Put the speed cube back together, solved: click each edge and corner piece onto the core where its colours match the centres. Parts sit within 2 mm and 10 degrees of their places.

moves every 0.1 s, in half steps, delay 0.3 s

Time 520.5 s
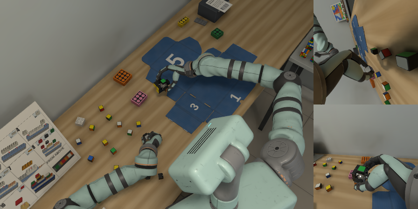C558 R500768440444571457439500579050t512506604i520568605m505568605e606728410 L485787390451559564421501439006t513474604i513448605m506462553e426760309

Rt505547485i498476495m500477493e487560487
Rt504541489i497479496m499480494e484556487
Rt503534493i497483497m499484496
Rt503529495i498485498m499486497
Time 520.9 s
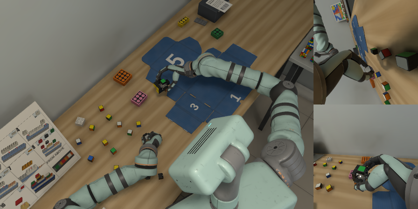C558 R500768440444571457439500579050t512506604i521568605m506568605e606738408 L485787390451559564421501439006t513474604i513448605m506462553e426760308

L500496497
Rt503534493i499483497m499484496
Rt504545487i498477495m499479493
R498506494t506554479i497472493m499473490 L505500506
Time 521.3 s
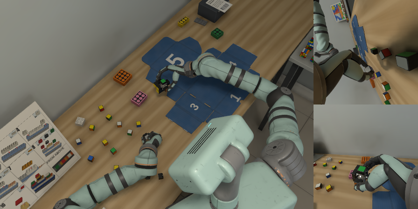C558 R500768440444571457439500579051t512505604i520568605m506569605e605745406 L485787390451559564421501439006t513474604i513448605m506462553e426759308

R493528488500502500500t506555477i497471492 L517504527
R487554477 L528510547
R480578470500502500500t506554478 L536518561501500502500
R480584470t503536492i499482497m499483495 L537526558503502503500
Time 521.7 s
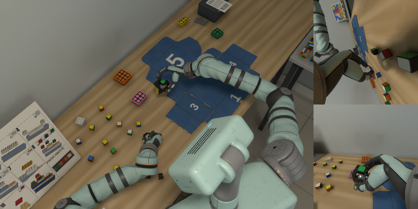C558 R500769439444571457439500580050t512506604i520568605m505568605e605746406 L485787391451559564421501439006t513474604i513448605m506462553e426760309

R487570477502502499500t500506500i500497500m500497500 L525532531505502503500
R493546485502502499500t500499500i500501500m500501500 L512530506505502503500t500493498i501506498
R497526490t500499500i500502500m500501500 L506522495t500499500i500501500
R499510496t500499500i500502500m500502500 L504514492t500501500i500499500
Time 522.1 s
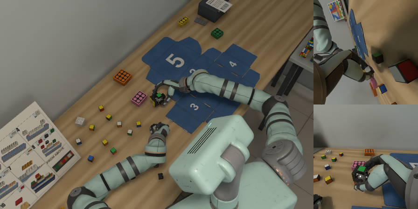C558 R496787434443571458440500580050t512506604i520568605m505568605e602755402 L493793404450558565421500439006t513474604i513448605m506462553e435763319

R500496497t500499500i500502500m500502500 L504506492t500502500i500499500
R500482497t501495499i500507500m500507500 L503494495t500502500i500498500e497494505
R499460498500498500500t501492500i500512500m500512500 L505478491t500503500i500498500
R499446498504492499500t501494500i500509500m500509500 L502464490500498497500t501506500i500494500m500500502
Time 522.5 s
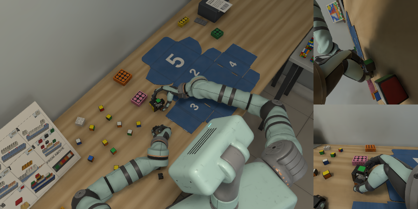C558 R495792433443571459441500581056t512502604i520571605m505571606e601758400 L494797403450556566420500439009t512476605i513447606m506462553e438766318

R499442496513478497500t500498501 L493458495501492486500t501505500i500494500m500501506
R497450497520466496500t500501500 L478462502501486473500t500503500m500502506
R496470498525458495500t500502500 L459474513501482460500t500501500m499501506
R495484497526452497500 L448484522502478452500m499500504
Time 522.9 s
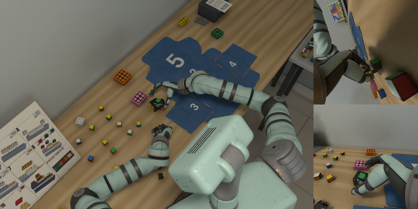C558 R495784433446573458437498578073t513495604i520581606m505581606e602755402 L495792402450557565421502438015t513480604i513443606m506463554e437765319

R495492497526450497500 L444488523504474451500
R496494495527452496500 L442488524502474452500
R498494494529452497500 L438486525501476450500e485498479
R499494496529452497500 L430486528501476450500m500500501
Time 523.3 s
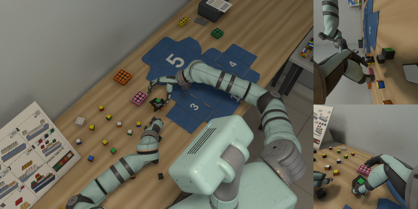C558 R495779432462582457415488551072t513497604i520581606m505581606e597751405 L486788406461571559436526427018t513482604i513439606m505464561e434766314

R498496494529452494500 L424486531500476449500
R498496494529452494500 L421488533496474451500
R498496494527452496500 L421488533492474452500
R498496494527452496500 L421488533488476453500
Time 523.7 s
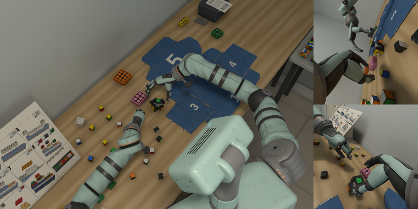C558 R495779432479591465402483513072t513497604i520581606m505581606e589750407 L472786412481582553465545418018t513482604i513439606m505464562e431766308

R499494496527452496500 L421488533485476453500
R501500494526454494500 L426488532483476454500
R499514493526454494500 L433490529481476454500
R499528493525460495500 L439492526479476455500
